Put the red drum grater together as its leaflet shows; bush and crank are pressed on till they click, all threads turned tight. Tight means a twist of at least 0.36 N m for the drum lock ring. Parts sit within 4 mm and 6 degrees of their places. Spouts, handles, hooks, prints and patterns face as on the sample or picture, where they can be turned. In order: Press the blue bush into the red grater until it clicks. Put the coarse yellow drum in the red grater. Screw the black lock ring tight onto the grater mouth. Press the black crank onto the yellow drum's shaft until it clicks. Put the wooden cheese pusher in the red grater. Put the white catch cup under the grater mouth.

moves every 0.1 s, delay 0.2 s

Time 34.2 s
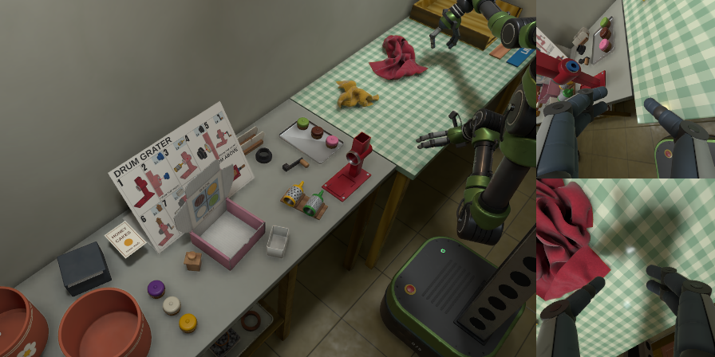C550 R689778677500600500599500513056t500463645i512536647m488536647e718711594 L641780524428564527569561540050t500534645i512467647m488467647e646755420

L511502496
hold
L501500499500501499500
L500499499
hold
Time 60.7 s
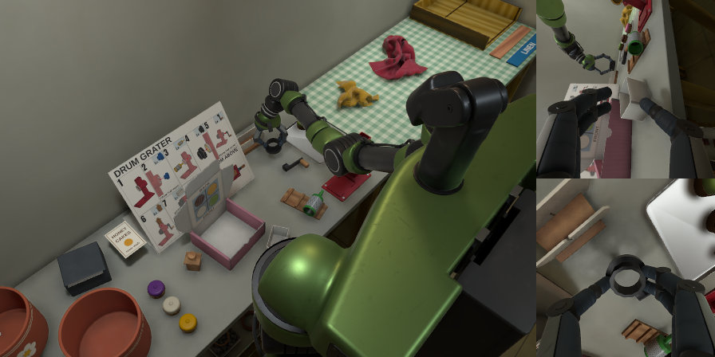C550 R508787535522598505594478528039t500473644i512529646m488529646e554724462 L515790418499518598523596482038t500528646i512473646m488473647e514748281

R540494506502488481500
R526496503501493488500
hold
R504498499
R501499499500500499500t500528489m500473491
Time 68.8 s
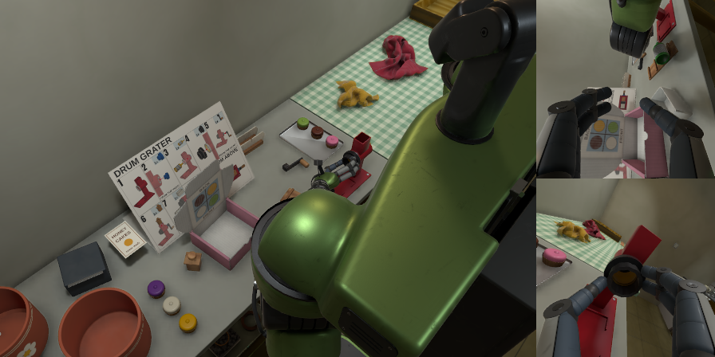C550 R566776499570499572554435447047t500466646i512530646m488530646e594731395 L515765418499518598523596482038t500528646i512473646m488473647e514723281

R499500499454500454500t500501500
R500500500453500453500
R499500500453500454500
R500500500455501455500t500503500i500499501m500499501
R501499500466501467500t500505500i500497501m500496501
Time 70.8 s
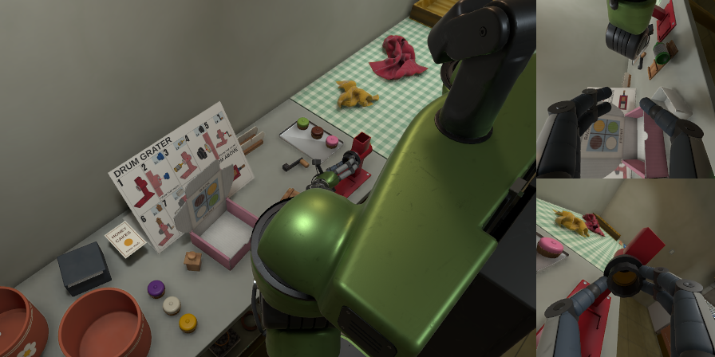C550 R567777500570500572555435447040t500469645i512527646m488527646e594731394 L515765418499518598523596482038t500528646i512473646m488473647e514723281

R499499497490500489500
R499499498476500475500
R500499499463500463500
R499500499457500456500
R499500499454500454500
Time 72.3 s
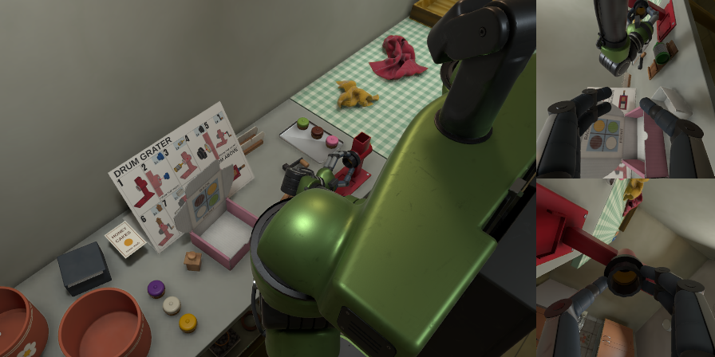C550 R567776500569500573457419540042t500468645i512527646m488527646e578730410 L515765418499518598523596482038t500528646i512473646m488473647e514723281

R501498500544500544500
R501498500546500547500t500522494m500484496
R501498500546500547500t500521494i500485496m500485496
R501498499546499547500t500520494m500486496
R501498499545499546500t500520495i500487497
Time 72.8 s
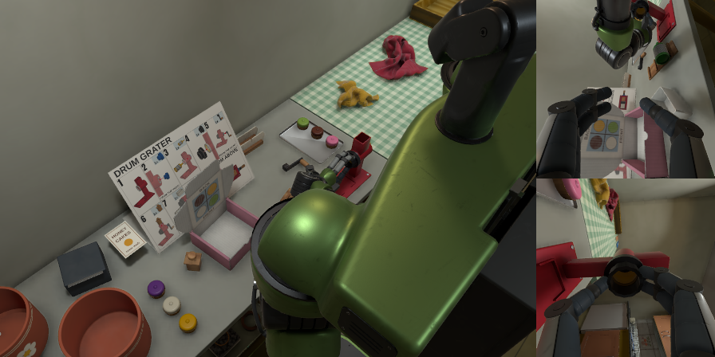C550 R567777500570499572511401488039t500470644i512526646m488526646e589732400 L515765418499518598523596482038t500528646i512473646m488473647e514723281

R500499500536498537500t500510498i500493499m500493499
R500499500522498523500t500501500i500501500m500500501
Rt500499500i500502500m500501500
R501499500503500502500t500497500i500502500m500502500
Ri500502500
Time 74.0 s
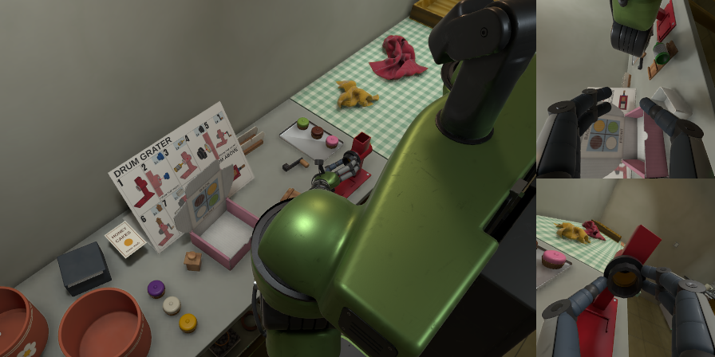C550 R567776500569500572557439445045t500467645i512529646m488529646e594731394 L515765418499518598523596482038t500528646i512473646m488473647e514723281

hold
R500500498
R499500497497500497500m500500501
R499500497485500485500
R499499498471500471500t500502499
R499499499461500460500
R500500500456500455500
R500500500454500454500
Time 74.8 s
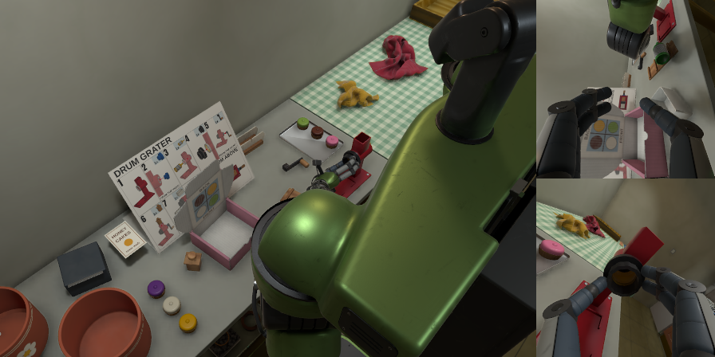C550 R567776499570499572547424454046t500467645i512529646m488530646e593731395 L515765418499518598523596483038t500528646i512473646m488473647e514723281

R500500500453500454500
R500499499453500454500t500502500
R500499499455501455500t500499501i500498500m500497500
R501499500468501468500t500509499i500493499m500492499
R502499502483501483500t500521495i500484496m500484496
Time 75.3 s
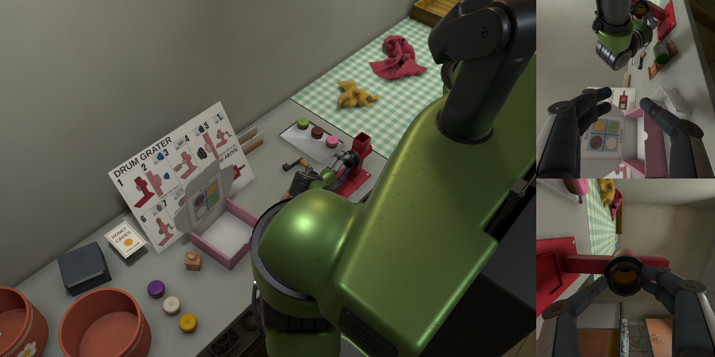C550 R566777499568499573476405522044t500468644i512529646m488530646e581731407 L515765418499518598523596482038t500528646i512473646m488473647e514723281

R503499502t500531488i500476492m500477492
R503499501501500501500t500527490i500479493m500479493
R502499501515500515500t500525491i500480494m500480494
R502499501529500530500t500523493i500481495m500481495
R502499501541500542500t500522493i500482495m500482495
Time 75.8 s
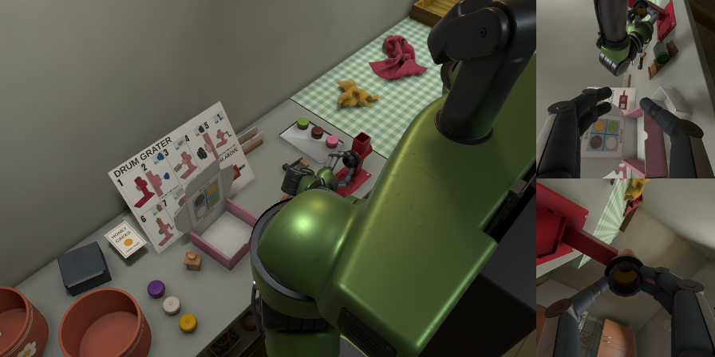C550 R567777500569500573457419541039t500471644i512527646m488526646e578730410 L515765418499518598523596483038t500528646i512473646m488473647e514723281

R502499501545500547500t500521494i500483496
R502499501547500548500t500520494m500483496
R502498501547500548500i500484496m500484496
R502498501546500548500
R502499501545499546500t500517496i500487497m500487497
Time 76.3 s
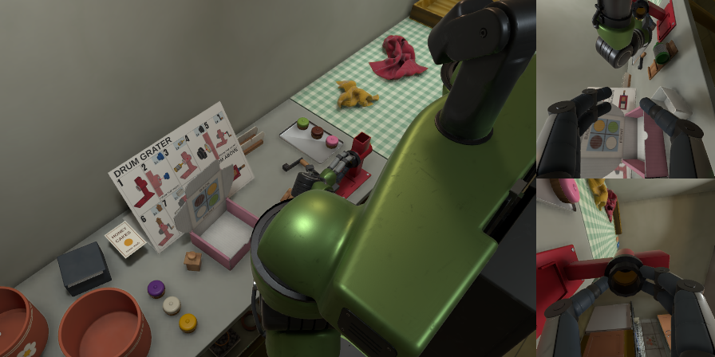C550 R567777500570499572514402485039t500470644i512527646m488526646e589732399 L515765417499518598523596483038t500528646i512473646m488473647e514723281

R501499501533498535500t500507499i500495499m500495499
Rt500501500i500501500m500501500
R501499500t500499500i500502500m500502500
R500499499501500501500t500498500i500503500m500503500
R499499498489500488500i500502500m500502500
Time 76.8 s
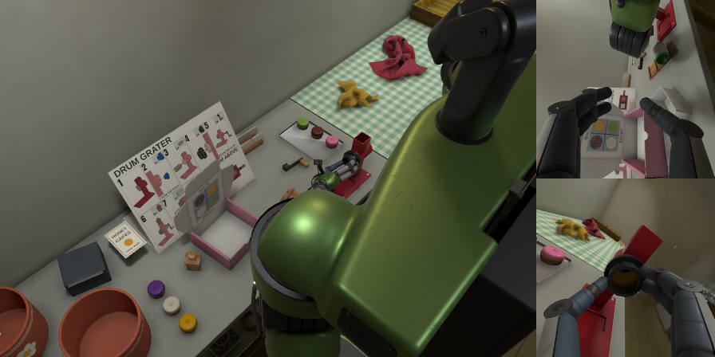C550 R567777500569500572556438446042t500468645i512527646m488527646e594731394 L515765417499518598523596483038t500528646i512473646m488473647e514723281

R499499499475500474500
R500499499463500462500
R500500499456500456500
R500500499454500454500
R499500500453500454500
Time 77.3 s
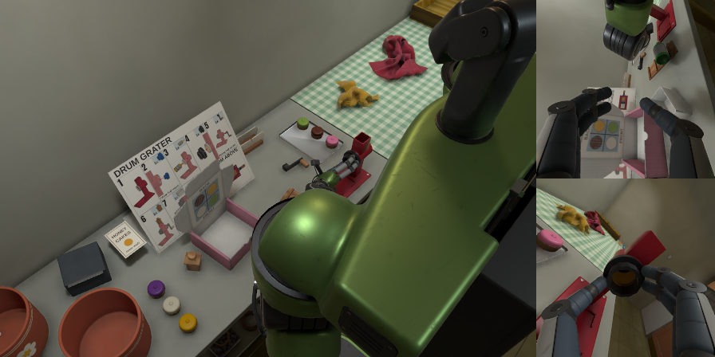C550 R567776500570499572533412467047t500466645i512530646m488530646e591731398 L515765418499518598523596482038t500528646i512473646m488473647e514723281

R499500500453500454500t500501499
R500500500454501454500t500501501i500499501m500499501
R501499500465501465500t500504501i500497501m500497500
R502499502480501480500m500497500
R503499502t500501501
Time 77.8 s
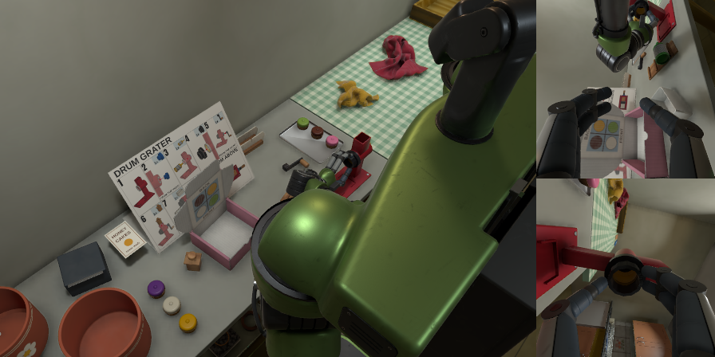C550 R567777500569500573466411531046t500467645i512530646m488530647e579731409 L515765418499518598523596482038t500528646i512473646m488473647e514723281

R503499501500500500500t500507498i500494498m500494498
R502499500512500512500t500517495i500487496m500487497
R502499500526500527500t500524492i500483495m500482495
R501499500538500539500t500522493i500484496m500484496
R501499500544500545500t500521494m500484496
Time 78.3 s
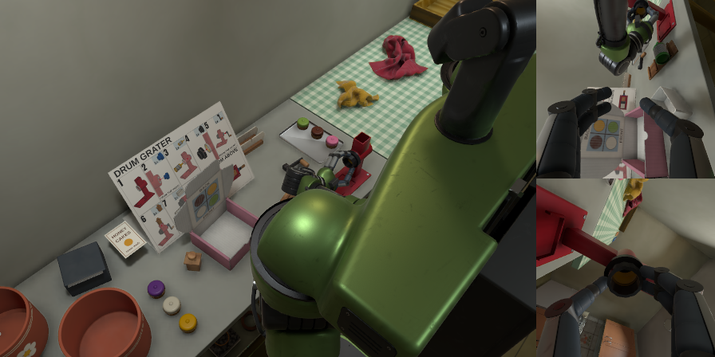C550 R567777500569500573462414535040t500469645i512527646m488527646e580731408 L515765418499518598523596482038t500528646i512473646m488473647e514723281

R501499500546500547500t500520494i500485496m500485496
R501499499546500548500t500519494
R501499499546499547500t500518495i500486497m500486497
R501499499545499546500t500517495i500487497m500487497
R501499499535499536500t500509498i500494499m500494499
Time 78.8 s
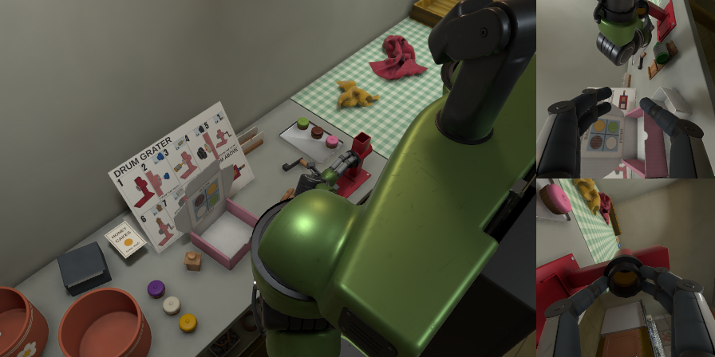C550 R567777500570499572519404481040t500470645i512527646m488527646e589732399 L515765418499518598523596483038t500528646i512473646m488473647e514723281

R500500500520499522500t500501500i500501500m500501500
Rt500499500i500502500m500502500
R501499500503499502500t500498500i500503500m500503500
R501499500
Rt500499500i500502500
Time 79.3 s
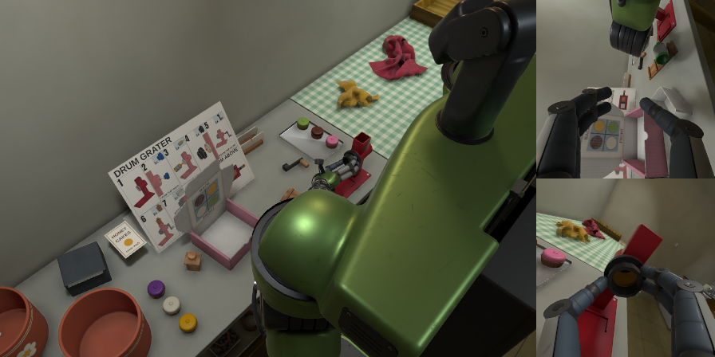C550 R567777500570500572557439445043t500468645i512528646m488528646e594731395 L515765418499518598523596483038t500528646i512473646m488473647e514723281

hold
Ri500502500
Rt500501500m500502500
R500500498499500500500
R499500497496500496500
R499499497484500483500m500501500
R499499498470500469500t500501500
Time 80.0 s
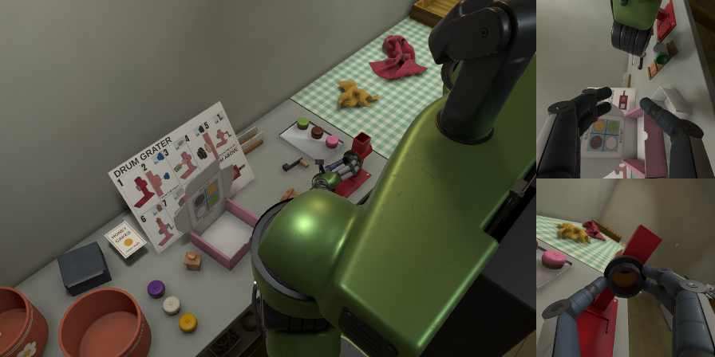C550 R567777500569500572557439445047t500467645i512531646m488530646e594731394 L515765418499518598523596482038t500528646i512473646m488473647e514723281

R499499499460500459500m500499500
R499500500455500455500t500502500
R500500500454500454500
R500500500453500454500t500502499
R500500500454501454500t500502499
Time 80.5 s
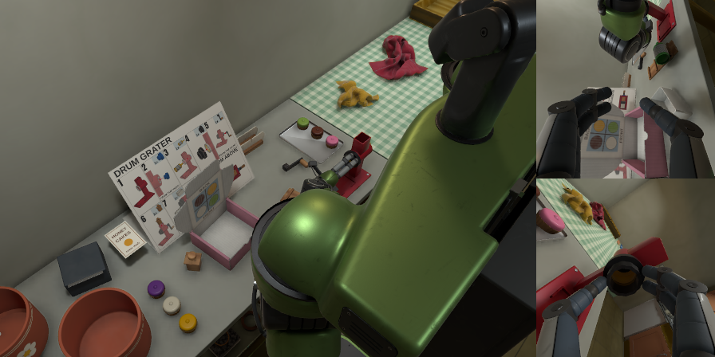C550 R567776500569499572516403483047t500467645i512531646m488530646e588732400 L515765418499518598523596482038t500528646i512473646m488473647e514723281

R500499500456501456500t500500501i500496500m500497500
R501499500469501469500t500503500i500497500m500498500
R503499501t500513497i500490498m500490498
Rt500526492i500482495m500482495
R503499501503500503500t500530489i500478493m500477493
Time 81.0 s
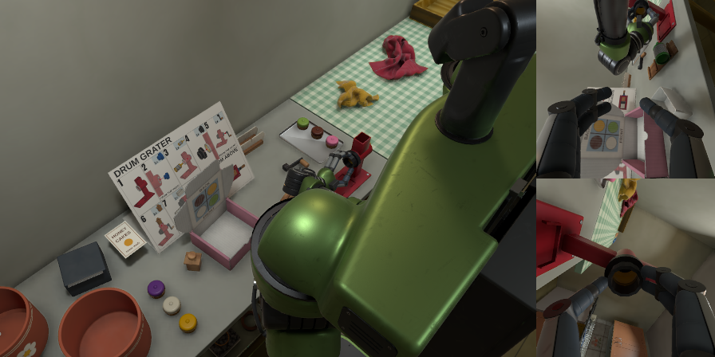C550 R567777500569500573458418539043t500468645i512528646m488528646e578730410 L515765418499518598523596482038t500528646i512473646m488473647e514723281

R502499501516500516500t500527491i500480494m500479494
R502499501531500531500t500526491m500480494
R502499500541500542500t500523493i500482495m500482495
R502498500545500547500t500522493i500483495m500483495
R502498500546500548500t500521494i500484496m500484496
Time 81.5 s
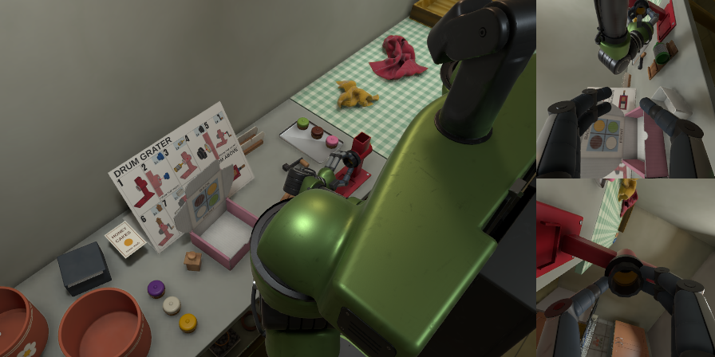C550 R567777500569499573475406523039t500471644i512527646m488527646e583731405 L515765418499518598523596483038t500528646i512473646m488473647e514723281

R502498500547500548500t500520494i500485496
R502499500547500548500
R501499500544499545500t500516496i500488497m500488497
R501499500531498533500t500507499i500496499m500496499
Rt500499500i500501500m500501500
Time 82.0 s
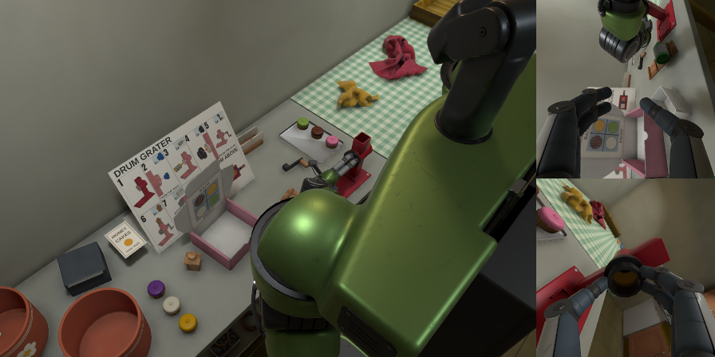C550 R567777500570499571540418459039t500470644i512526646m488526646e593731396 L515765418499518598524596482038t500528646i512473646m488473647e514723281

R500499499t500498500i500502500m500502500
R499499498500500500500t500498500i500503500m500503500
R499499498488500487500m500502500
R499499499474500472500
R500500499462500461500
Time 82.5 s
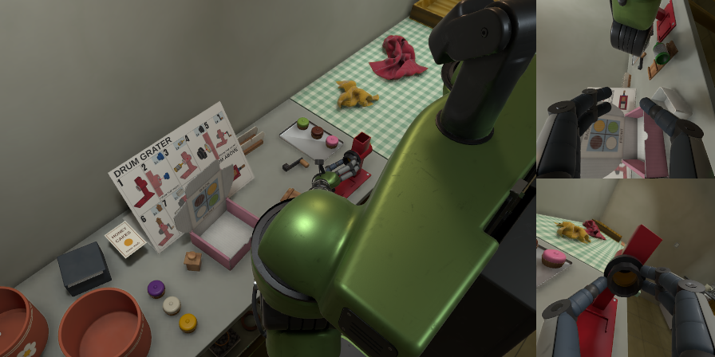C550 R567777500569500572556437446045t500467645i512529646m488529646e594731395 L515765418499518598523596482038t500528646i512473646m488473647e514723281

R500500499456500456500
R500501499453500454500
R499500500453500454500t500502500
R499500500453500454500t500501500
R500499500455500455500t500501501i500499501m500499501
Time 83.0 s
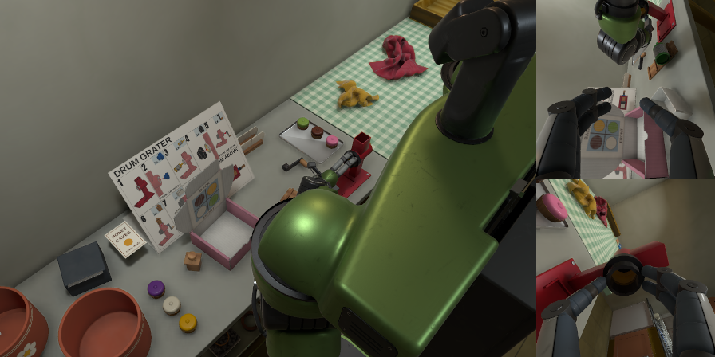C550 R567776500569499572512402487047t500466645i512530646m488530646e589732400 L515765418499518598523596482038t500528646i512473646m488473647e514723281

R501499501466501466500t500504501i500497501m500497501
R503499502
Rt500502500i500499500m500499500
R503499501501500500500t500509497i500494498m500493498
R502499500513500513500t500519494i500486496m500486496
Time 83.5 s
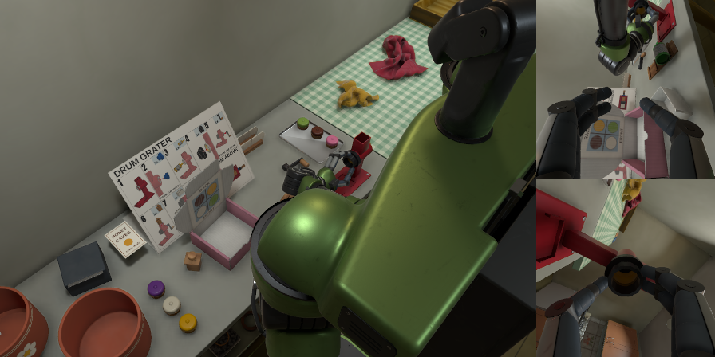C550 R567777500569500573458419540043t500468646i512528647m488528647e578730410 L515765418499518598523596482038t500528646i512473646m488473647e514723281

R502499500528500528500t500523492i500483495m500483495
R501499500539500540500t500520494i500485496m500485496
R501498499544500546500m500484496
R501498499546500547500t500519495m500485497
R501498499547500548500t500518495i500486497
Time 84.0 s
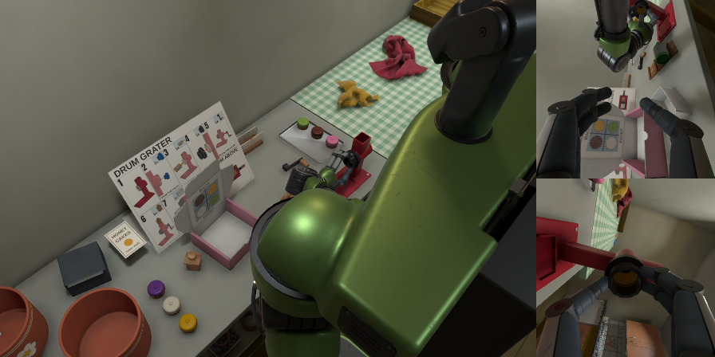C550 R567777501569499572486402513039t500471645i512527646m488527646e585731404 L515765418499518598523596482038t500528646i512473646m488473647e514723281

R501499499546499547500t500518495i500487497m500487497
R501499499545499546500t500516496i500489498m500489497
R501499499534498535500t500507499i500495499m500495499
Rt500501500i500501500m500501500
Rt500499500i500502500m500502500
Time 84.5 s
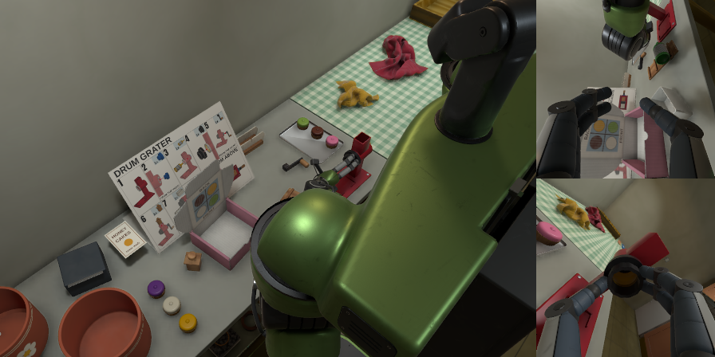C550 R567777501570499571544422456039t500470645i512526646m488526646e593731396 L515765418499518598523596482038t500528646i512473646m488473647e514723281

Rt500498500i500503500m500503500
Rt500498500i500503500m500503500
hold
hold
Rm500502500
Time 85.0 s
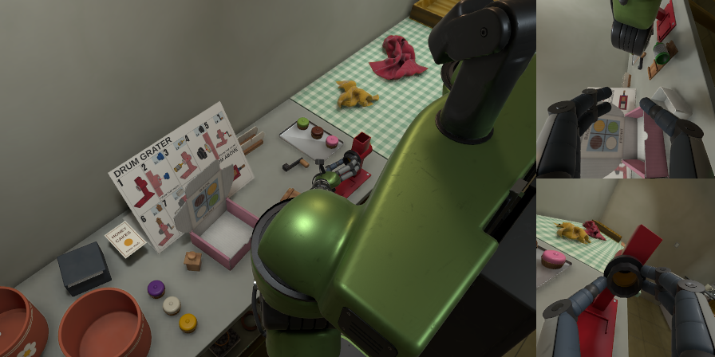C550 R567776500569500572557439445046t500466645i512530646m488529646e594731394 L515765418499518598523596482038t500528646i512473646m488473647e514723281

Rt500501500m500502500
R499500498m500502500
R498500498495500495500
R498500498482500482500m500500501
R499499499469500468500m500499500
R500499499460500459500m500499500
R500500499456500455500
R500500500454500454500
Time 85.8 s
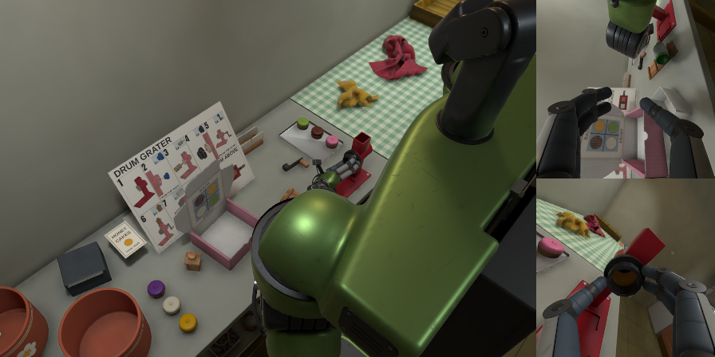C550 R567776500569499572540417461047t500466645i512530646m488531647e592731397 L515765418499518598523596483038t500528646i512473646m488473647e514723281

R500500500453501454500t500502499
R499499500453501454500
R500499500457501457500t500499500i500497500m500496500
R501499501471501470500t500507499i500494499m500494499
R503499502t500519496i500486497m500486497
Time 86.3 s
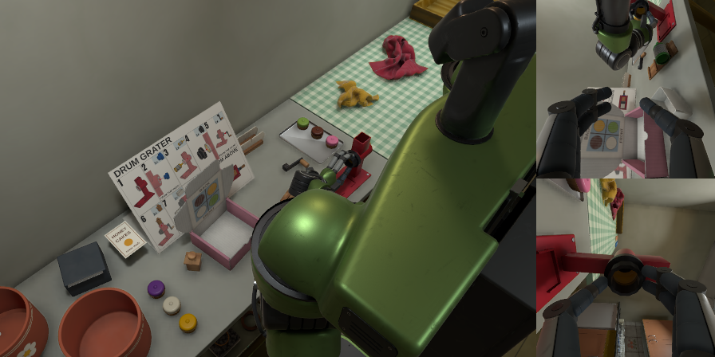C550 R567777500569500573474407524046t500468645i512530646m488530646e580731408 L515765418499518598523596482038t500528646i512473646m488473647e514723281

Rt500530489i500478493m500478493
R503499501504500504500
R502499501518500519500t500526491
R502498501533500534500t500527490i500478493m500478493
R502498500543500544500t500529489i500476492m500476492
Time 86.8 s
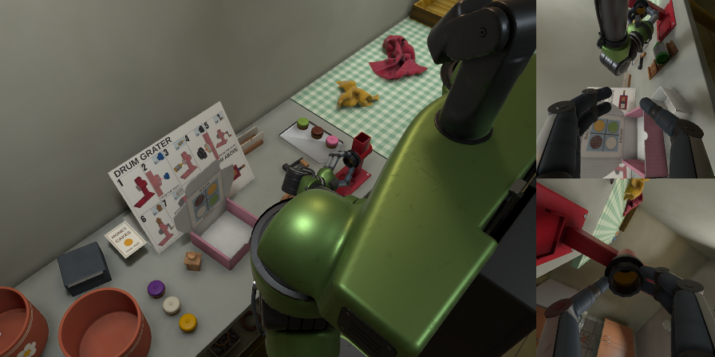C550 R567777500569500572459418539039t500471644i512527646m488527646e579731410 L515765418499518598523596483038t500528646i512473646m488473647e514723281

R502498500547500548500t500530489
R502498500548500549500m500476492
R502498500545499546500
R501499500531499533500
hold
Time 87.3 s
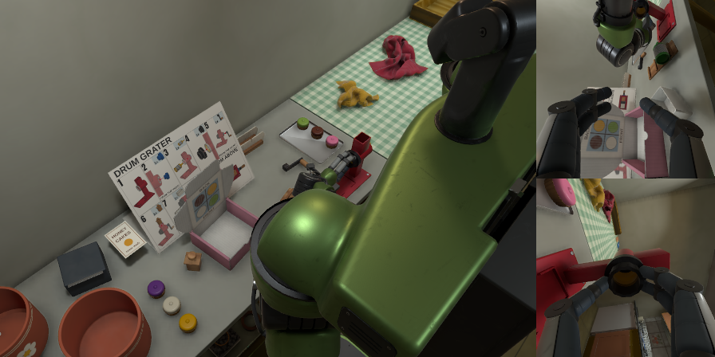C550 R567777500570499572518404481038t500471644i512526646m488526646e590732399 L515765418499518598523596482038t500528646i512473646m488473647e514723281

hold
hold
hold
R502499500513500513500
R502499500524500524500
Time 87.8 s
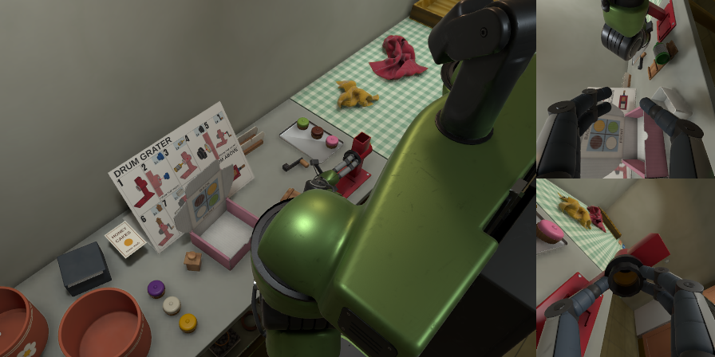C550 R567777500569500572538415463038t500471644i512526646m488526646e592731397 L515765418499518598523596483038t500528646i512473646m488473647e514723281

R502499500522499523500
R501499500513499514500
hold
hold
hold
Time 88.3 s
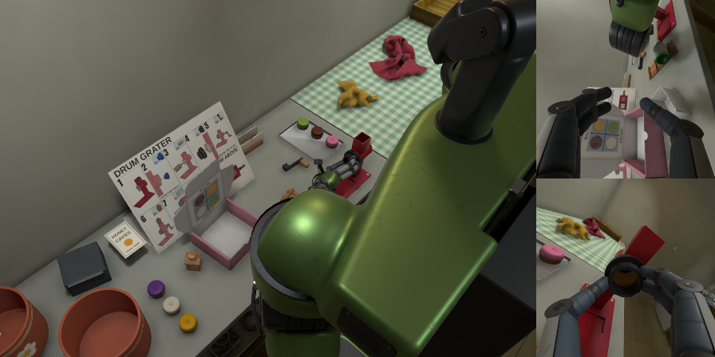C550 R567777500569500572555435447038t500471644i512526646m488526646e594731395 L515765418499518598523596483038t500528646i512473646m488473647e514723281

hold
Rt500516496i500488497m500487497
Rt500501500i500499500m500499500
R501499499500499500500t500499500i500501500m500501500
R500499498497499497500t500498500i500503500m500503500
R499499498485500485500t500499500
R499499498472500471500t500499500
R500499499461500461500
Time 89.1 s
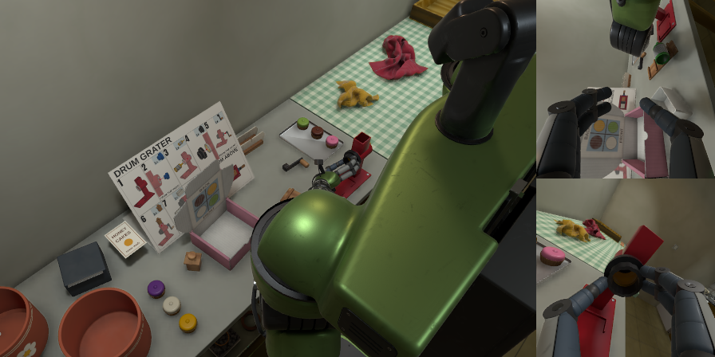C550 R567777500569499572555435447043t500468645i512528646m488528646e594731394 L515765418499518598523596483038t500528646i512473646m488473647e514723281

R500500499456500456500
R500500500454500454500t500501499
R499500500453500453500
R499500500453501453500
R500499499455501455500t500502501i500498500m500497500
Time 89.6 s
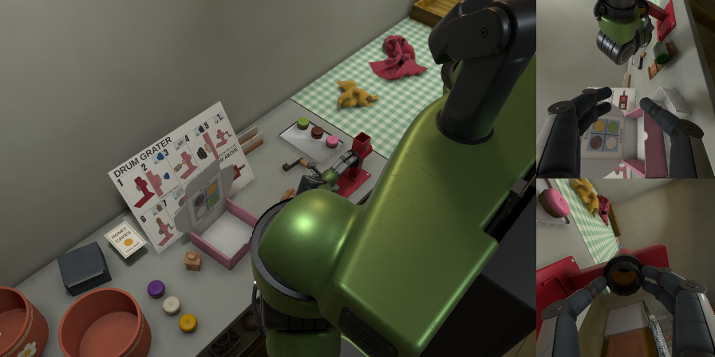C550 R567776500569499573501400498046t500467644i512530646m488530646e586731403 L515765418499518598523596482038t500528646i512473646m488473647e514723281

R502499500468501468500t500498502i500496501m500496501
R503499502
Rt500499500i500501500m500501500
R503499501501500501500t500512498i500493498m500493498
R502499500514500514500t500524493i500484495m500483495
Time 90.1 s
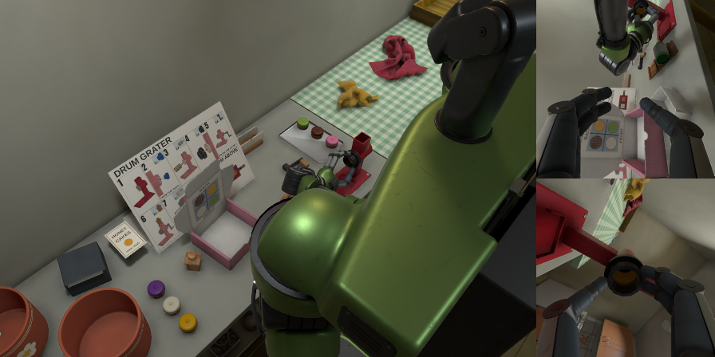C550 R567777501569500573455422543045t500465646i512528647m488528647e577730411 L515765418499518598524596482038t500528646i512473646m488473647e514723281

R501499500529500529500t500532488i500476492m500475492
R501499499540500541500
R501499499543500544500t500531488i500476492m500475491
R501499499531500534500t500530488
R500499499517500519500
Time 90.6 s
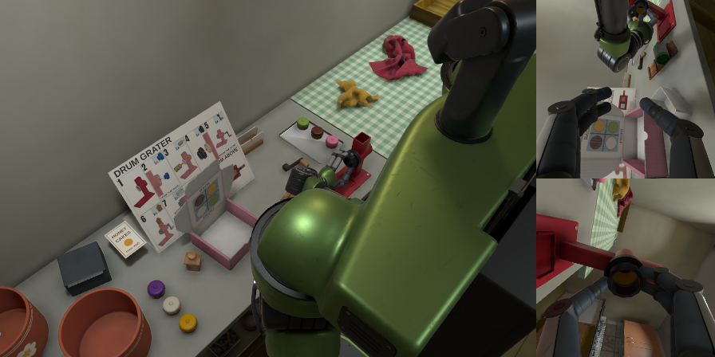C550 R567777501569499572478405520039t500470644i512526646m488526646e582731406 L515765418499518598523596482038t500528646i512473646m488473647e514723281

hold
hold
hold
hold
hold
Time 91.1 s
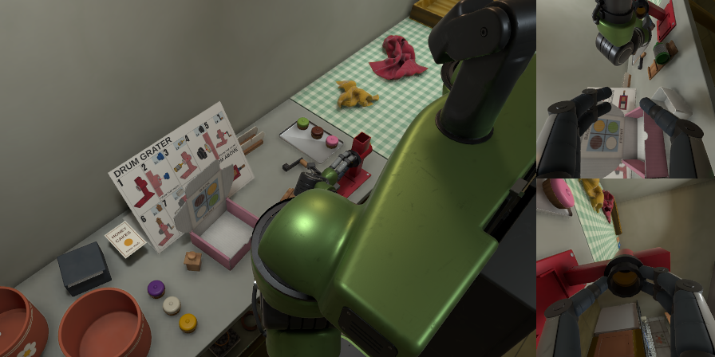C550 R568777501569500572507401493038t500470644i512526646m488526646e587732401 L515765418499518598523596482038t500528646i512473646m488473647e514723281

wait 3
R500498499516500516500
R500498499532500532500
R500498499543499544500
R500498499544499545500
R499499499533499534500
R499499499518499520500
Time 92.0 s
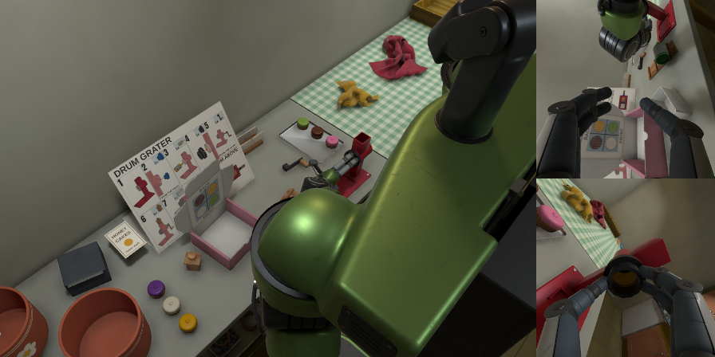C550 R568777501570499572540417460038t500470644i512525646m488525646e593731396 L515765418499518598523596482038t500528646i512473646m488473647e514723281

hold
hold
hold
Rt500527491i500480494m500479494
R499499498501500500500t500512497i500491498m500491498
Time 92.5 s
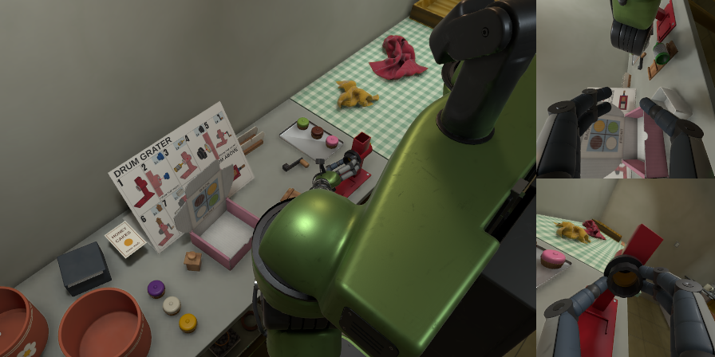C550 R568777501569500572557439445038t500470644i512525646m488526646e594731394 L515765418499518598523596482038t500528646i512473646m488473647e514723281

R498499497500500500500t500499500i500501500m500501500
R497499496498500497500t500498500i500502500m500502500
R497499496486500486500t500497500i500503500m500503500
R499499497474500473500
R500499499464500464500
R500500500460500460500
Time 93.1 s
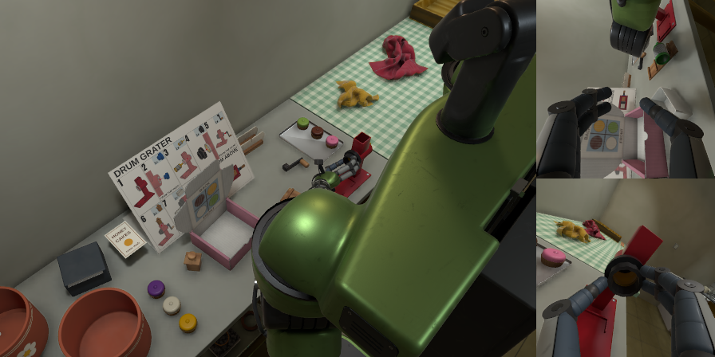C550 R567776500569499572551430450045t500467645i512528646m488529647e593731395 L515765418499518598523596482038t500528646i512473646m488473647e514723281

R500501499458500459500
R500501499458500459500
R500500499458500459500
R500499500461501461500t500503501i500496500m500496500
R501499501473501472500t500504501m500495500
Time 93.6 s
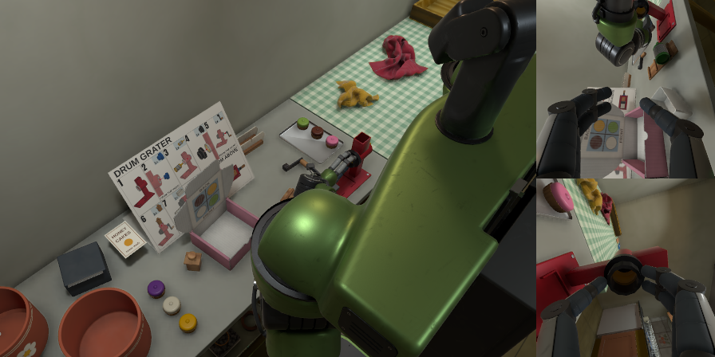C550 R567777500569500573497400502047t500466645i512529646m488530647e585731403 L515765418499518598523596482038t500528646i512473646m488473647e514723281

R503499502t500504501i500495500m500495500
Rt500499500i500499500m500499500
R503499501502500502500t500512497i500492498m500492498
R503500501510500511500t500524492i500483495m500483495
R502500500519500519500t500533487i500476492m500476492
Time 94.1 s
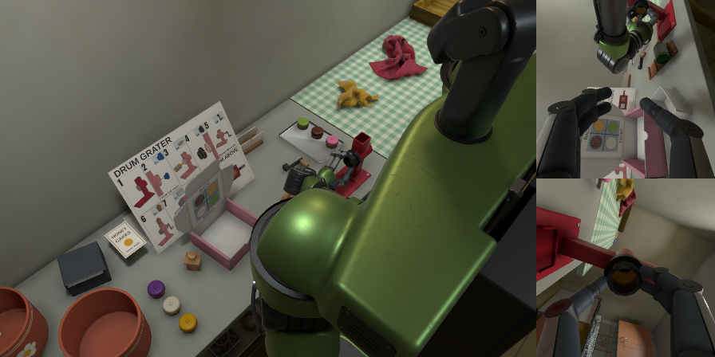C550 R567776500569500572467411531043t500467646i512527647m488527647e580731408 L515765418499518598524596482038t500528646i512473646m488473647e514723281

R501499500525500526500m500476492
R501499500526500527500i500475491m500475491
R502499499520500521500i500477492m500474491
hold
Ri500481493m500472490
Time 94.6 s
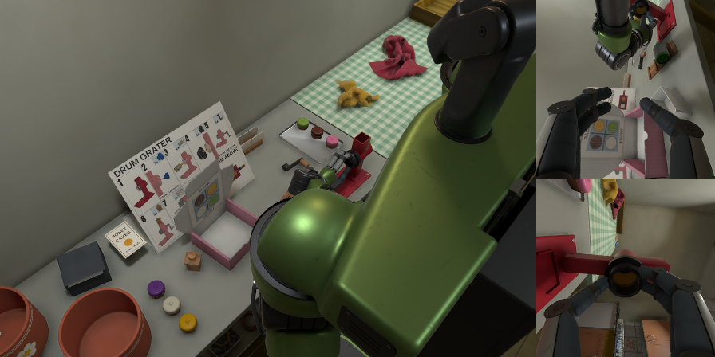C550 R566777501569500573494400505037t500470644i512522646m488527646e585731403 L515765418499518598524596482038t500528646i512473646m488473647e514723281

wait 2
Rt500516496i500490497m500485496
Rt500501500i500499500m500499500
Rt500499500i500501500m500501500
Rt500498500i500503500m500502500
Rt500497500i500503500m500503500
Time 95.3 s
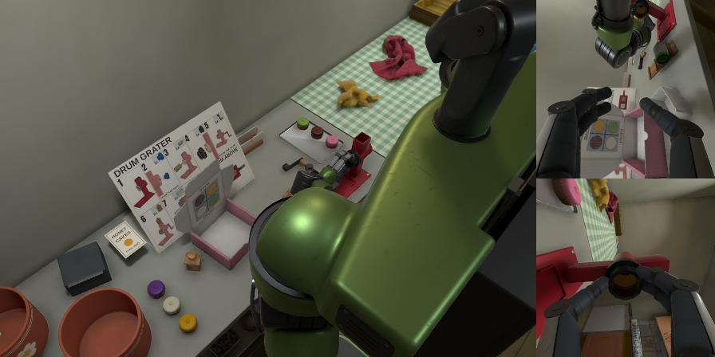C550 R566776501568499573499400500039t500469644i512522646m488528647e586731403 L515765418499518598524596482038t500528646i512473646m488473647e514723281

Rt500495500i500508500m500506500
Rt500494501i500509500
Rt500497501i500509500
R500499500t500501501i500504500
hold
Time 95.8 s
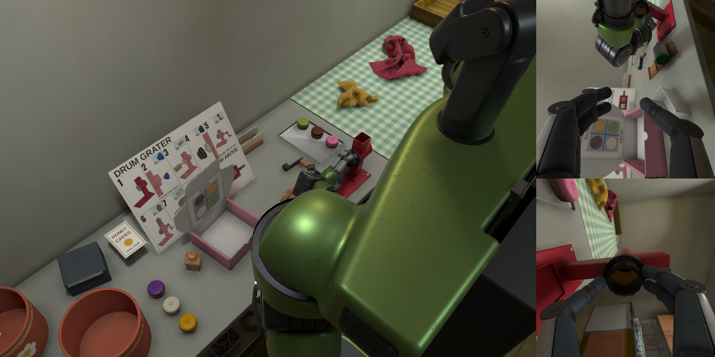C550 R568777500569500572501400499054t500462645i512533646m488534647e587731402 L515765418499518598523596483038t500528646i512473646m488473647e514723281

R496499495 L496499498501497498500
R490499488 L487498496502492494500
R483497482500502502500t500508500i500492500m500492500 L476498494503486490500
R479494480500504505500t500512500i500488500m500488500 L467497492504480486500
R478491482499508510500t500512500i500488500m500488500 L459496490505476483500
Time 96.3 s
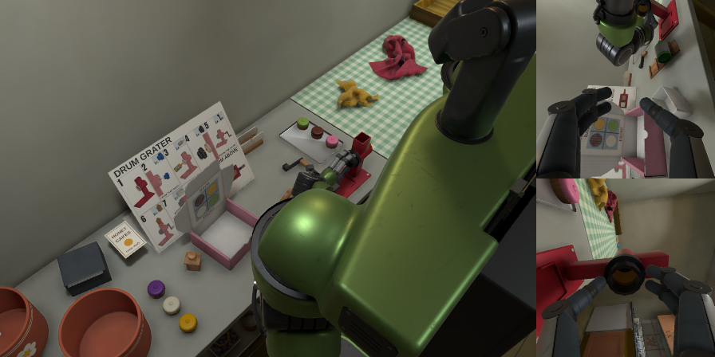C550 R565776498569500573501400499053t500464646i512535646m488534647e587731402 L512764417494517598528595485038t500528646i512473646m488473647e515723280

R477489486499512515500t500511500i500488500m500489500 L452496489506472481500
R476489493499516520500t500506500i500496500m500495500 L448496488507470479500
R475490501499520523500t500504500i500496500m500496500 L445496488507468478500
R474492509499522525500t500503499m500498499 L443495487508468478500
R473494516499524527500t500507498i500495499m500495499 L442495487508468478500
